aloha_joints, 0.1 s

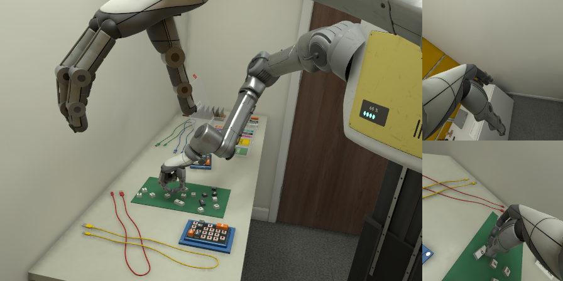R joints -22 71 -33 108 -4 -43 100, 360 -560 55, -1 0 -100, 84 -55 -1, 1, tips 18 38 123, 19 64 124, 7 48 68, -11 46 60. L joints 90 42 -59 106 64 -97 78, 674 35 576, 0 0 -100, -100 0 0, 104, tips 9 10 133, 25 -112 135, 6 -113 135, -11 -113 131. Torso joints 882. Base. Camera 784 388 697, -47 -79 -39, -87 48 7
[1.568, 0.729, -1.027, 1.855, 1.117, -1.695, 1.366, 1.00, 0.009, 0.010, 0.133, 0.025, -0.112, 0.135, 0.006, -0.113, 0.135, -0.011, -0.113, 0.131, -0.384, 1.238, -0.579, 1.885, -0.076, -0.757, 1.750, 0.01, 0.018, 0.038, 0.123, 0.019, 0.064, 0.124, 0.007, 0.048, 0.068, -0.011, 0.046, 0.060, 0.882, 0.000, 0.000, 0.000]

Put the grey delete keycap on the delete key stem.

[1.567, 0.729, -1.027, 1.856, 1.116, -1.694, 1.367, 1.00, 0.009, 0.010, 0.133, 0.025, -0.112, 0.135, 0.006, -0.113, 0.135, -0.011, -0.113, 0.131, -0.352, 1.152, -0.627, 2.001, -0.104, -0.970, 1.775, 0.00, 0.019, 0.046, 0.120, 0.020, 0.057, 0.121, 0.007, 0.047, 0.068, -0.011, 0.046, 0.061, 0.883, 0.000, 0.000, 0.000]
